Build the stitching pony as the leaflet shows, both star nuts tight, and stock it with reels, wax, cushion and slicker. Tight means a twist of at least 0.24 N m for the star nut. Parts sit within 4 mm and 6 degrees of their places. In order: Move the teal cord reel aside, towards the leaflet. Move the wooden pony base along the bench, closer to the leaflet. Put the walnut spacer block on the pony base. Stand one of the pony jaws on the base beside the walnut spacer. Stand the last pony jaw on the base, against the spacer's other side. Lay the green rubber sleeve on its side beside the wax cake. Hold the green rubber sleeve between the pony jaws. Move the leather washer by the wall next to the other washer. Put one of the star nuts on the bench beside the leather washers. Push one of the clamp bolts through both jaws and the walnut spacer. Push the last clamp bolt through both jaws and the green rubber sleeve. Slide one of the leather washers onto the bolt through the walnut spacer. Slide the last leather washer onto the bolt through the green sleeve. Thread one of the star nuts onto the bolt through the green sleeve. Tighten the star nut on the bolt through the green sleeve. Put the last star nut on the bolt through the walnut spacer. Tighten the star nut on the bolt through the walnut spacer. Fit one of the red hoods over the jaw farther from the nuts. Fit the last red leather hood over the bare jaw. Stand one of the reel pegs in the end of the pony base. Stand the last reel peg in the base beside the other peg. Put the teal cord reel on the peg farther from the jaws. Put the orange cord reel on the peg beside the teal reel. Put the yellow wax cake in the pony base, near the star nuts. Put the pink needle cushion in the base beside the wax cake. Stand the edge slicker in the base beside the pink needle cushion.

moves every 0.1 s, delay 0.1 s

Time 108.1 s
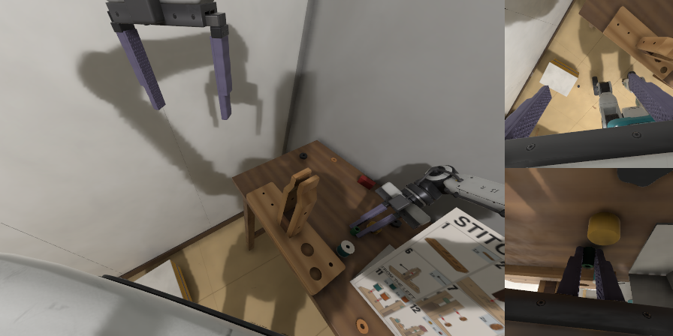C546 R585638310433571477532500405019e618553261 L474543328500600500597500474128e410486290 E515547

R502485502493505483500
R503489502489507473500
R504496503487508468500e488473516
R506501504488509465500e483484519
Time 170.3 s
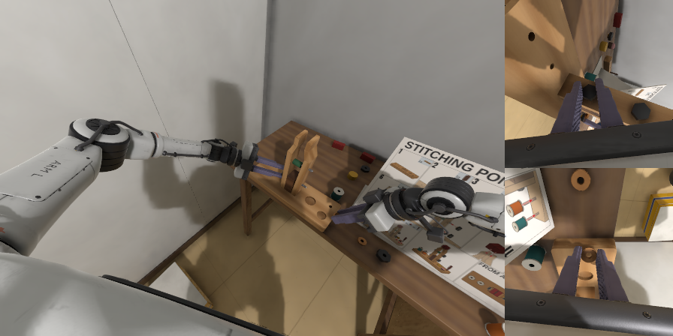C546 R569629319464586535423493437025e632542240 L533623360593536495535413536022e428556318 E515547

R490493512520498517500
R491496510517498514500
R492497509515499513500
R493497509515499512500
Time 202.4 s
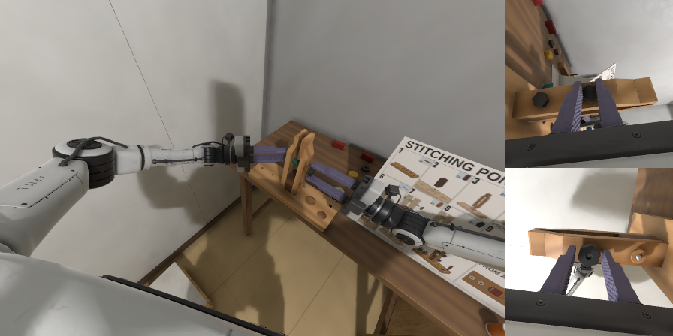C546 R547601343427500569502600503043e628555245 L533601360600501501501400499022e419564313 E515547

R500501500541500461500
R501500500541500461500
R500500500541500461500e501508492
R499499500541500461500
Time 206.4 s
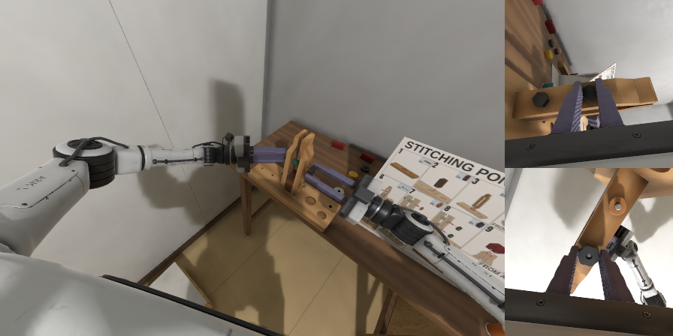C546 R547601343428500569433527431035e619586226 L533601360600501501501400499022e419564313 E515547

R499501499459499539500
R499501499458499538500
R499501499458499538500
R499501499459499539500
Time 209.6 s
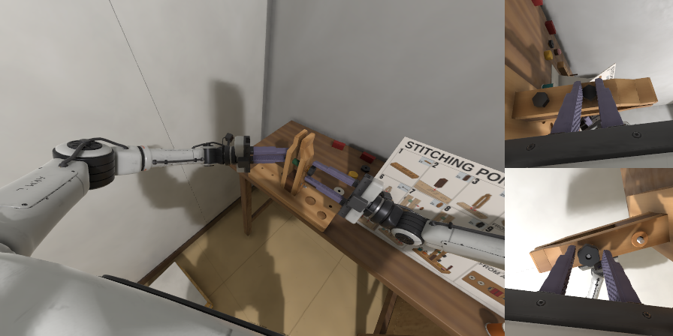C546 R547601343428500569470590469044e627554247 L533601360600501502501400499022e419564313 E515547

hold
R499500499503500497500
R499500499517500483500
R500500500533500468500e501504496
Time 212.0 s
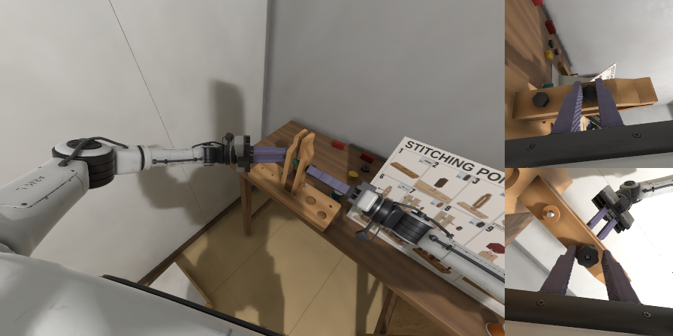C546 R547601343427500569449432447043e624578230 L533601360600501501501400499022e419564313 E515547

R500500500541500461500
R499500500541500461500e493512495
R500500500541500461500
R500500500541499461500
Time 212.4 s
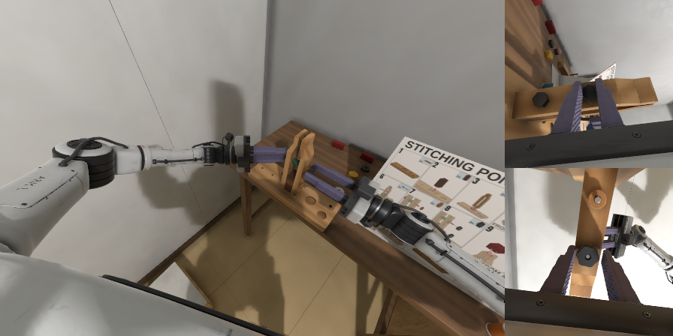C546 R547601343428500569432512428043e621583227 L533601360600501501501400499022e419564313 E515547

R500500500541499461500
R499500500538500465500
R500500500524500478500
hold
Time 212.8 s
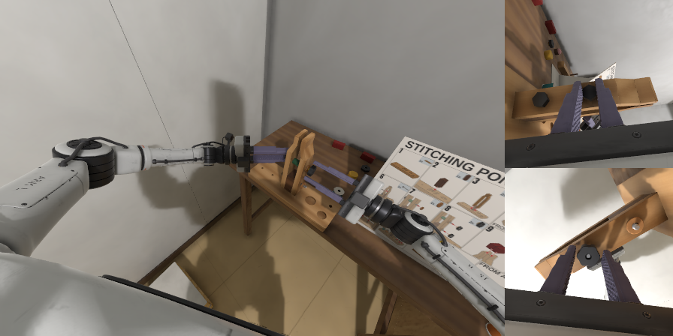C546 R547601343427500569458579456043e616590225 L533601360600501501501400499022e419564313 E515547

hold
hold
R500500500500500500479
hold
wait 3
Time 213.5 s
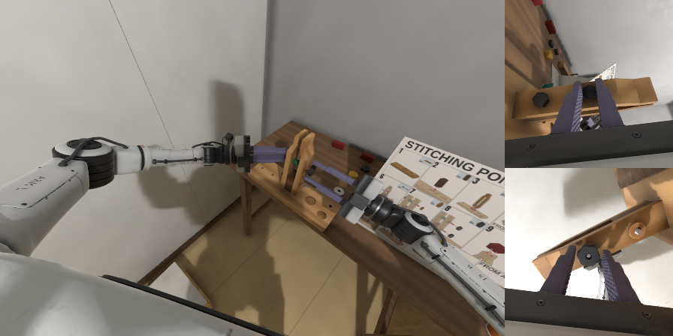C546 R547601343427500569461582458043e616590225 L533601360600501501501400499022e419564313 E515547

hold
R500500500497500503500
R500500500482500517500
R500500500467500532500
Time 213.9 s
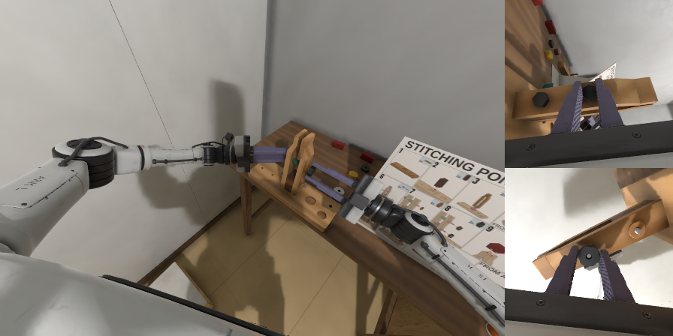C546 R547601343427500569459581457035e616590225 L533601360600501501501400499022e419564313 E515547

R500500500460500538500
R500500500459500539500
R499501500458500538500e511483507
R499501499458499538500
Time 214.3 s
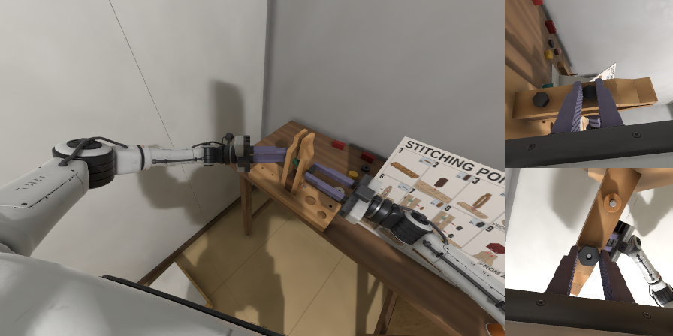C546 R547600343428499569432516429035e619586226 L533601360600501501501400499022e419564313 E515547

R500501499459499539500
R499501499459499539500
R499500499459499539500
R499500499459499539500e509483509
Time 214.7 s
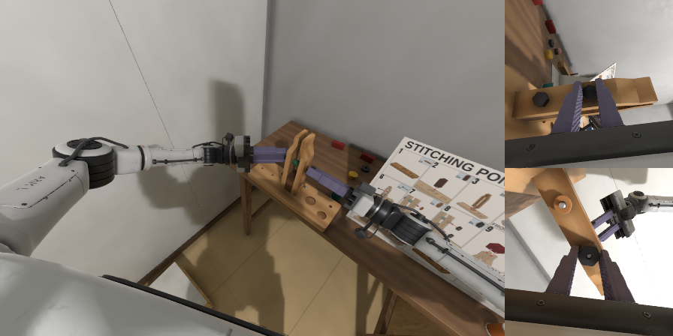C546 R547601343428499570448434445035e622581229 L533601360600501501501400499022e419564313 E515547

R499500499459499539500
R499500499459498539500
R499500499459498539500
R499500499461499537500
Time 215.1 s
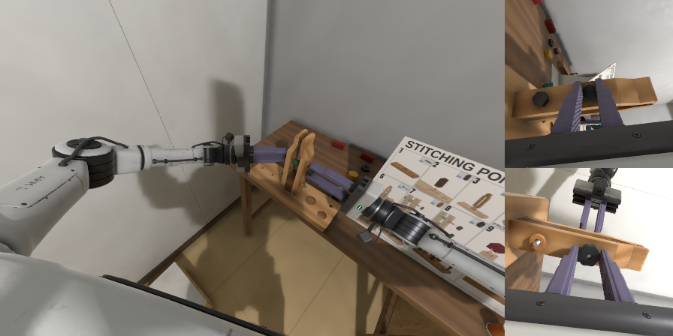C546 R547601343428499570502400501035e625574232 L533601360600501501501400499022e419564313 E515547

R499499499470499527500
R499499499481499517500
R499500499486499513500
R499500499486499513500
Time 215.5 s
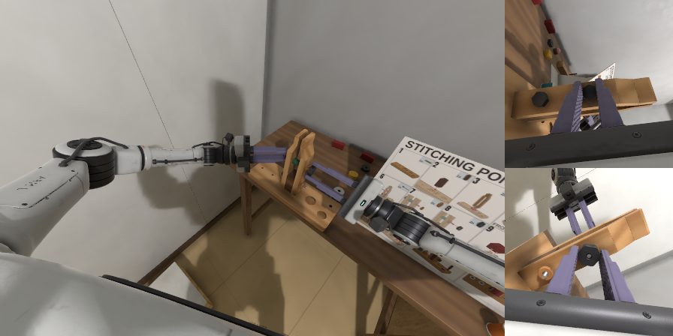C546 R547601343428499570543420543035e626571234 L533601360600500501500400500022e419564313 E515547

R499499499486498512500
R499499499485498514500
R499500499475499524500
R499499499464499534500e502486510
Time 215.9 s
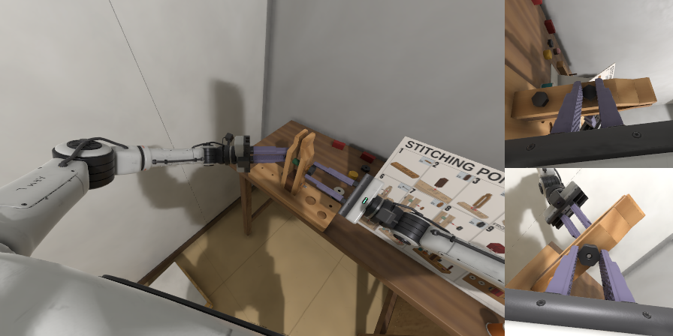C546 R547601343428499570557442558035e627569236 L533601360600500501500400500022e419564313 E515547

R499499499460498538500
R499499499460498538500
R499499499459498539500
R499499499459498539500
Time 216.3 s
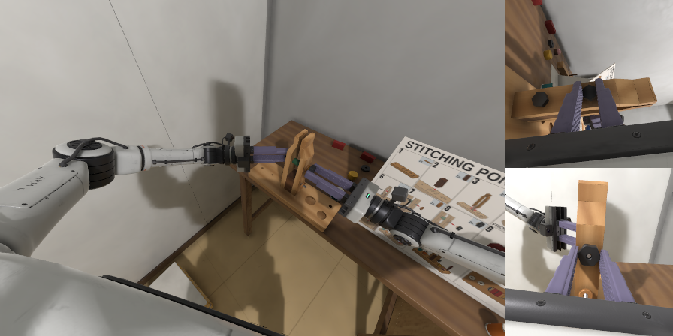C546 R547601343429500570569519570035e628564239 L533601360600500502500400500022e419564313 E515547

R499499499460498539500e500485512
R500499499461499538500
R500499499471499529500
R500499499482499519500
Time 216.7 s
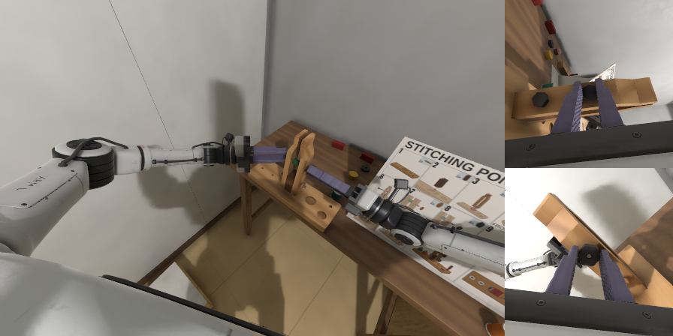C546 R547601343428501570535587536035e628558243 L533601360600501502501400499022e419564313 E515547

R500499499486499514500
R500499500487499513500
R500500500487499513500
R500500499487500513500
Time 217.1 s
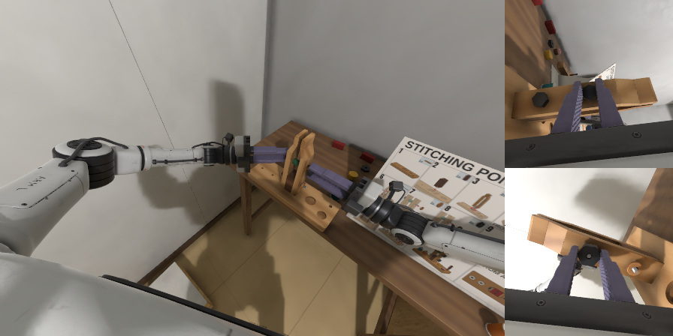C546 R547601343428501569512599512035e628557244 L533601360600501502501400499022e419564313 E515547

R500500499487500513500
R501500499487499514500
R501500500487499514500
R500500500486500513500e499494505
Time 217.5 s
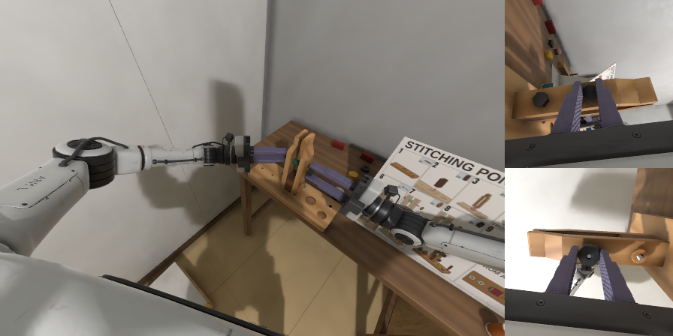C546 R547601343428500569491599491035e628556245 L533601360600501502501400499022e419564313 E515547

R500499499486500513500
R500500499488500512500
R500500499493500507500
hold
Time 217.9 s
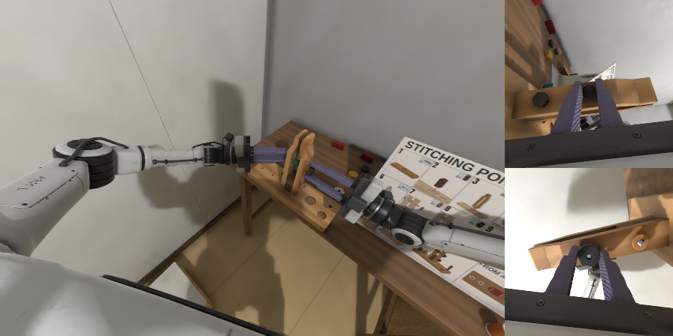C546 R547601343428500569472592471035e627554246 L533601360600501501501400499022e419564313 E515547

hold
R501500500500499500510
R501500500500499500508
R500500499
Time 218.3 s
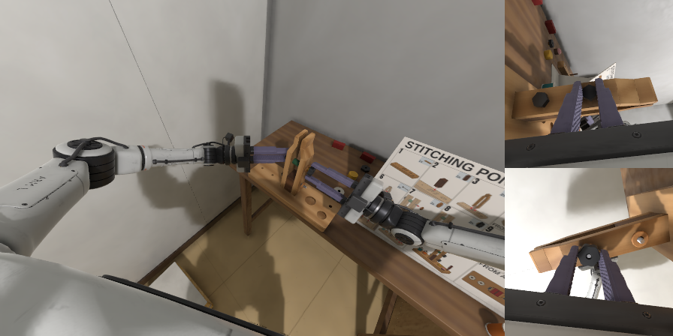C546 R547601343428500569471591469035e627554247 L533601360600501502501400499022e419564313 E515547

hold
hold
hold
R500500500503500497500
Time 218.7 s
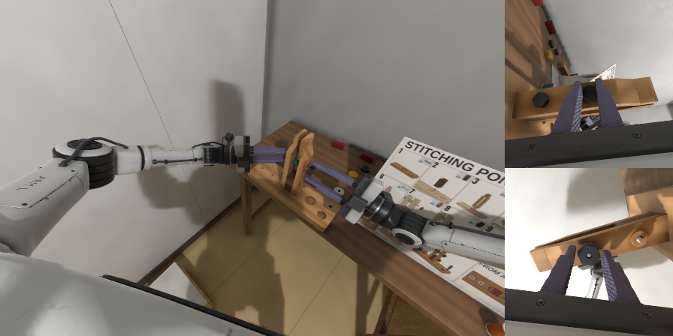C546 R547601343427500569471591469043e627554247 L533601360600501502501400499022e419564313 E515547

R500500500517500484500
R500500500533500469500
R500501500540500462500
R500500500541500461500e501508494
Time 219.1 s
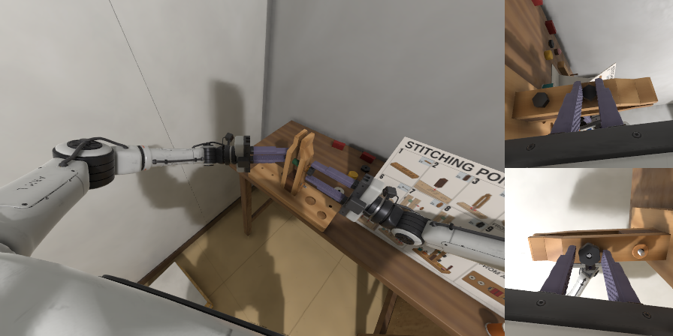C546 R547601343427500569494600495043e628556245 L533601360600501501501400499022e419564313 E515547

R500500500541500461500
R500500500541500461500
R500500500541501461500
R500500500541500461500
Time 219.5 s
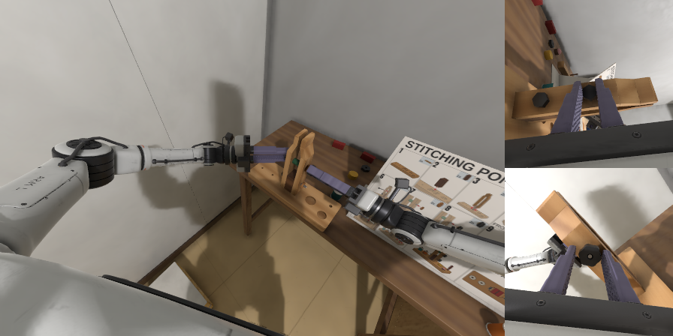C546 R547601343427500569549570552043e628560242 L533601360600501501501400499022e419564313 E515547

R500500500541500460500e499508494
R501500500542500461500
R500500500541500461500
R500500500541500461500
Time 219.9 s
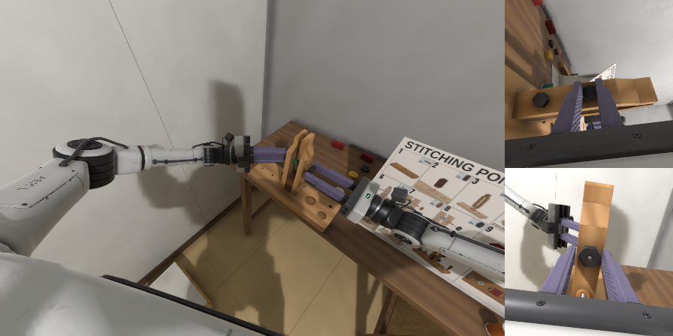C546 R547601343427500569568490572043e627565238 L533601360600501501501400499022e419564313 E515547

R500500500541500461500
R500501500541501461500
R499500500541500462500e497511493
R500500500541500461500
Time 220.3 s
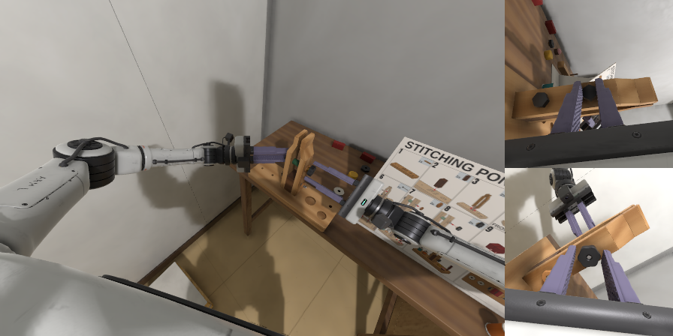C546 R547601343428500569539417541043e626571235 L533601360600501501501400499022e419564313 E515547

R500499500542500461500
R499500499538500464500
R500500500523500478500
R500500500508500493500
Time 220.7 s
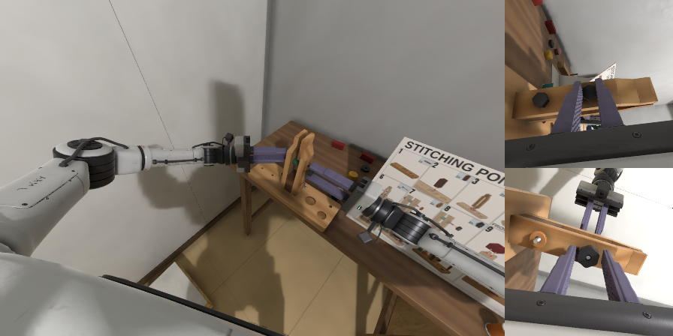C546 R547601343428500569483403482043e625576231 L533601360600501501501400499022e419564313 E515547

hold
hold
R500499500500500500479
hold
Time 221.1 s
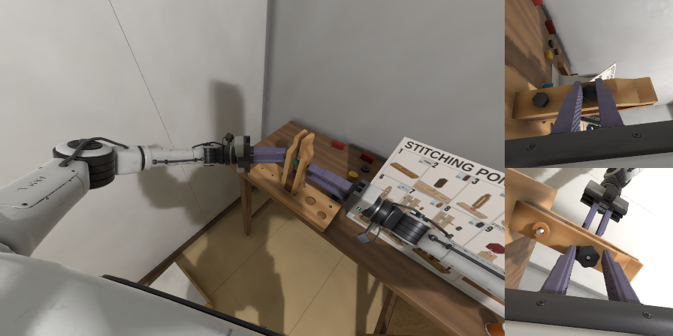C546 R547601343428500569477406475043e624577231 L533601360600501501501400499022e419564313 E515547

hold
hold
hold
hold
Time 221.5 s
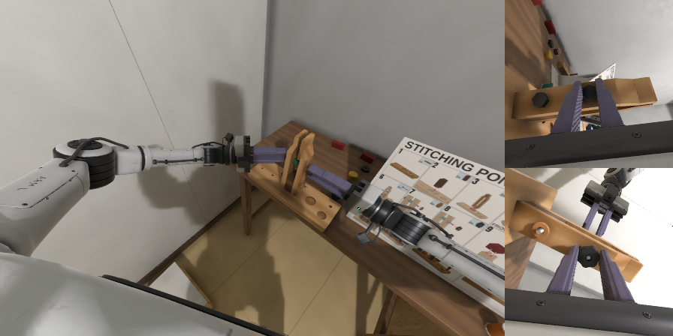C546 R547601343428500569476406475034e624576231 L533601360600501501501400499022e419564313 E515547

R500500500497500503500
R500500500482500517500
R500499500467500532500
R500500500460500538500e505486509
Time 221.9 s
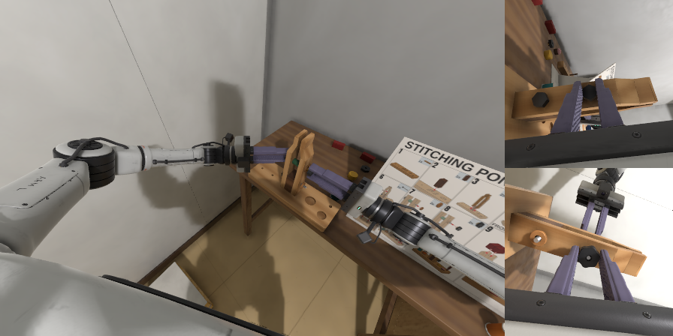C546 R547601343428500569494400494034e625575232 L533601360600501501501400499022e419564313 E515547

R500500500459500539500
R500500500459500539500
R500501500460499537500
R500501500470499527500
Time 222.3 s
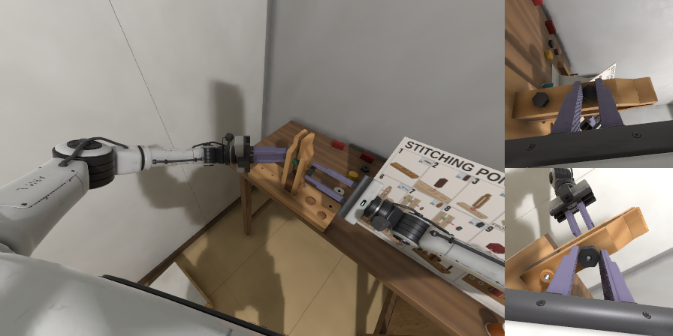C546 R547601343428499569549429550034e626570235 L533601360600501502501400499022e419564313 E515547

R499501500480499517500
R499501499484499513500
R499501499485499513500
R499501499485499513500
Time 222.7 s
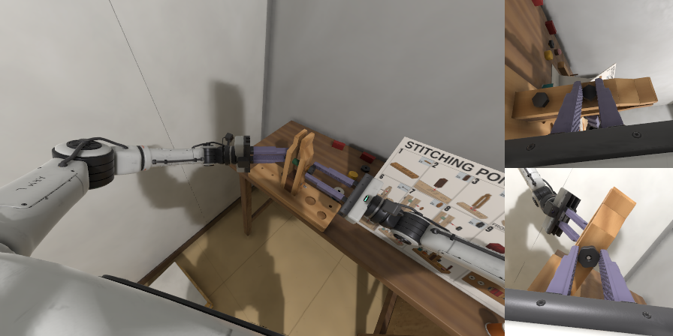C546 R547601343428500570565462567034e627567237 L533601360600501502501400499022e419564313 E515547

R500500500501500499500
hold
hold
hold
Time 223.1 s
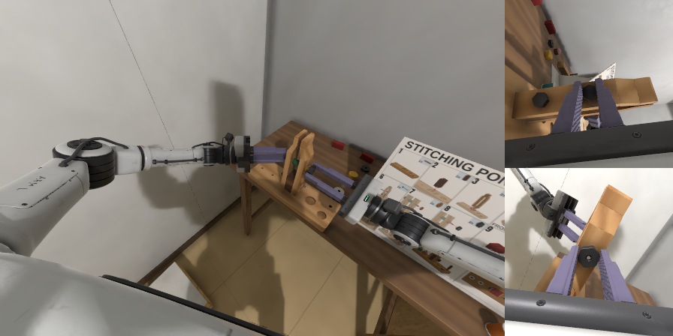C546 R547601343428500570566466567034e627567237 L533601360600501501501400499022e419564313 E515547

hold
R500500500493499507500
R500500501484499515500
R499500500480499519500
R499501499479499520500
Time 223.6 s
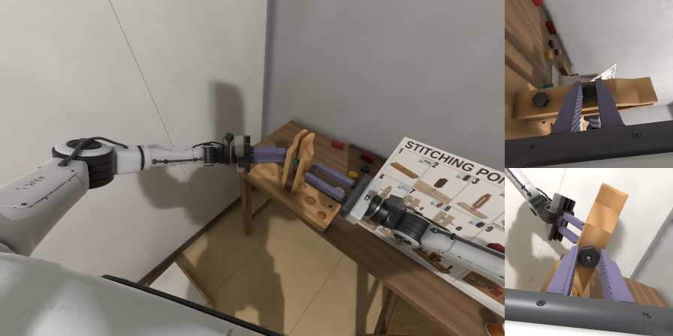C546 R547600343428500569568480570034e627566237 L533601360600501502501400500022e419564313 E515547

R499501499479499520500
R499501499480498519500
R498500499486498512500
R498500499494499505500
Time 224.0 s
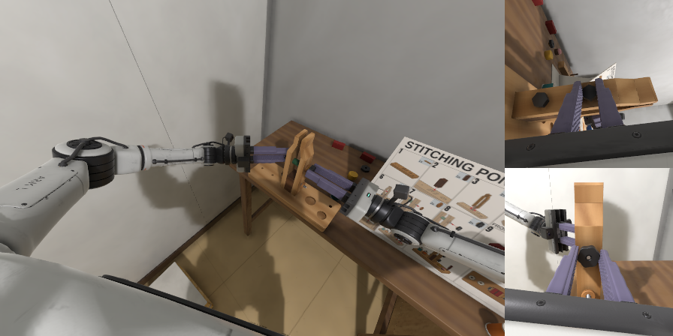C546 R547601343428499569568519571034e628564239 L533601360600501502501400499022e419564313 E515547

hold
hold
R498500499489499510500
R498500499481499518500
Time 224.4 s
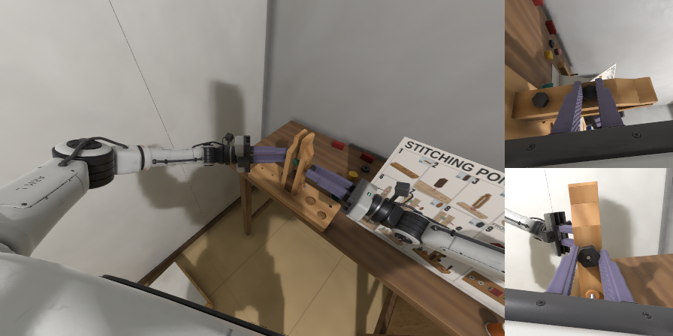C546 R547601343428500569567524570034e628564239 L533601360600501502501400499022e419564313 E515547

R498501499478499521500e500491507
R498500499478499521500
R498499499478499521500
R498499499479499520500
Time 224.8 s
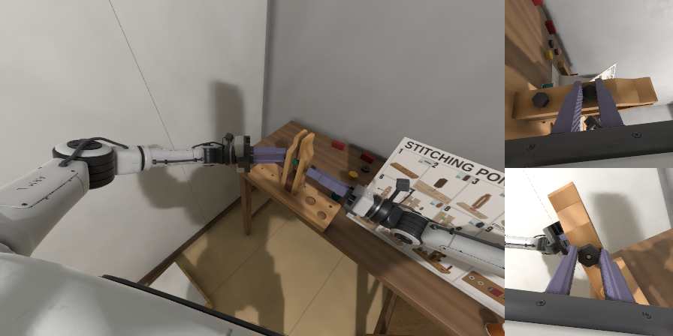C546 R547601343427500569555560558036e628561241 L533601360600501502501400499022e419564313 E515547

R498499499487499513500
hold
hold
R499498500499499502510 L500500500501500500511
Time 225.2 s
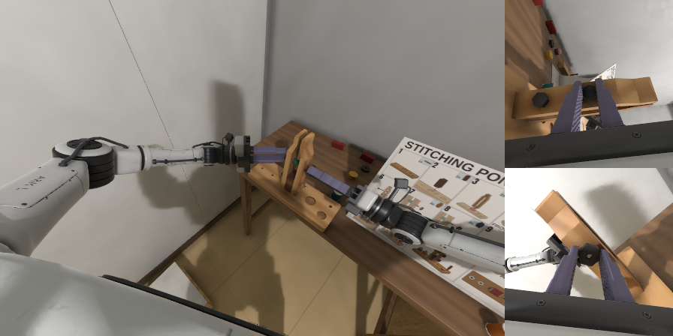C546 R547601343427500569543578545035e628560242 L533601360600501502501400500022e419564313 E515547

R499498500499499502509
hold
hold
R501501499 L499500501
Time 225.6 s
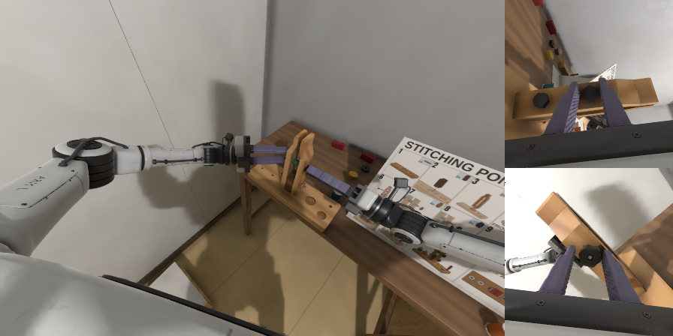C546 R547601343427500568542579545045e628559243 L533602360600501502501400499033e419564313 E515547

R506501495 L495500505
R513499490500500498500 L487499509
R523487488498498491500 L472496512499500500500
R531474489495495485500 L457494512
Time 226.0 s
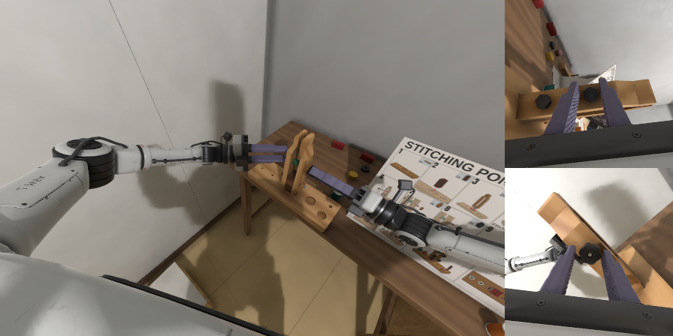C546 R549601341427501568542579545044e629558240 L530601362600501502501400499033e419564313 E515547

R531466492494493481500 L451492505
R528464497493492480500e505443489 L451491497
R529461500493491479500e500449491 L451490494
R534458499492490478500e496453494 L447490494
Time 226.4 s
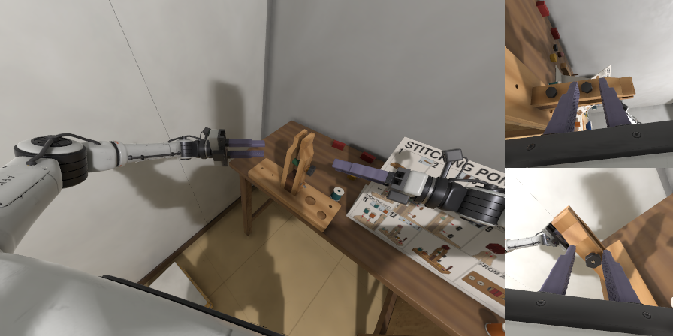C546 R562587337424525560557569543044e634535233 L510598365600501502501400500033e407559309 E515547

R537455497491490477500e493459498 L449490493
R540455495491489477500e490464505 L461493495
R538458494492489479500e487468511 L476495497
R528468496494492485500e489478512 L490498499
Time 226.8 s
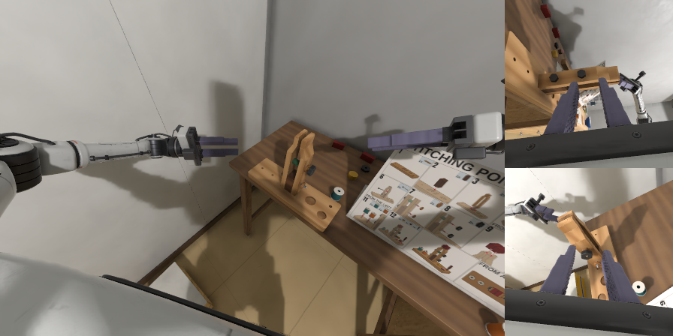C546 R578568336430556544571553546044e632517232 L489594362600501502501400500033e395554302 E515547

R517480497496495491500e493489510
R508491499498497495500e497497506 L501500500
R502498500e499499502
hold
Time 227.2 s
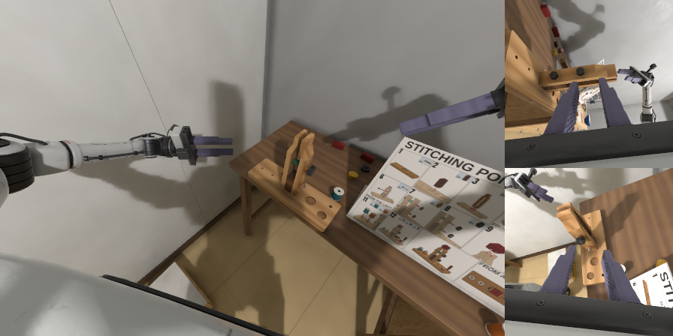C546 R587558334437569534575544549044e628512236 L486594362600501502501400500033e394554301 E515547

hold
B501500498
B504500492
B508500481
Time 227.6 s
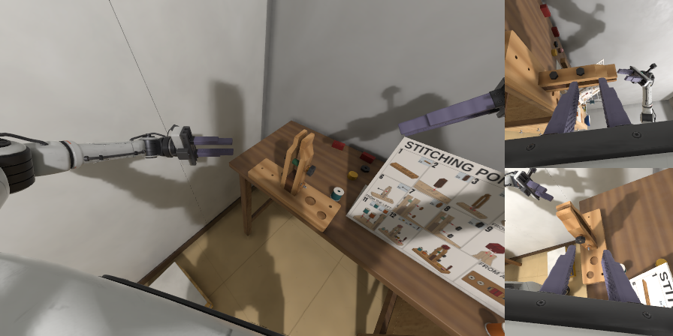C546 R586558334437570534575544549044e628511236 L487594362600501502501400500033e394554301 E515547

B513500469
R502500500 L502500501 B518499458
B523499449
B526499441
